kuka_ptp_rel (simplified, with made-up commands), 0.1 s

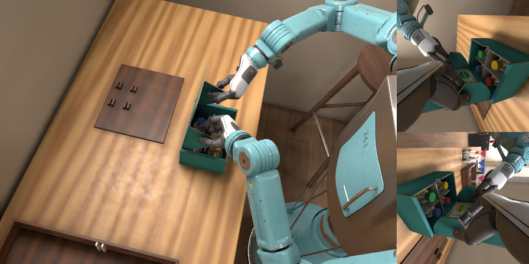R joints 35 57 -36 126 54 -49 -47, 492 -193 164, 71 -6 -70, 8 100 0, 5, tips 16 33 123, 21 46 124, 4 59 124. L joints 46 13 -50 110 31 -67 -46, 505 -47 164, 71 -5 -71, 8 100 0, 0, tips 15 -40 122, 21 -55 124, 5 -56 123. Torso joints 326. Base. Camera 506 438 997, 1 -51 -86, -99 -15 7

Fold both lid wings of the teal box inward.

R: PTP_REL {A1 -0.24, A2 -0.07, A3 -0.01, A4 0.23, A5 -0.63, A6 0.06, A7 0.21}
R: GRIP(0.2)
L: PTP_REL {A1 -0.30, A2 0.11, A3 -0.06, A4 0.26, A5 -0.35, A6 0.27, A7 0.03}
